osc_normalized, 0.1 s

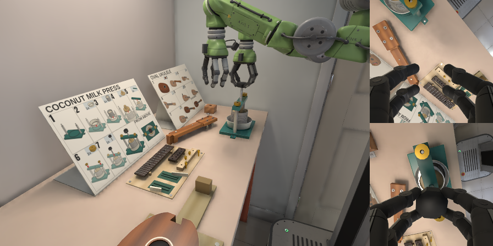R 466 -79 224, 0 0 -100, -97 23 0, 28, tips 19 -22 146, 18 22 146, -18 23 146, -18 -21 146. L 535 133 269, 0 0 -100, -68 74 0, 36, tips 19 26 147, 18 -26 147, -18 -26 146, -18 26 146. Base. Camera 319 880 440, 38 -84 -40, -91 -41 -1

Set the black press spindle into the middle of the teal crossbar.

[0.000, 0.000, 0.000, -0.001, 0.000, -0.333, 0.79, 0.000, 0.000, 0.000, 0.000, 0.000, 0.000, 0.000, 0.000, 0.000, 0.000, 0.000, 0.000, 0.000, 0.000, 0.000, 0.000, 0.000, 0.000, 0.42, 0.000, 0.000, 0.000, 0.000, 0.000, 0.000, 0.000, 0.000, 0.000, 0.000, 0.000, 0.000, 0.000, 0.000, 0.000]
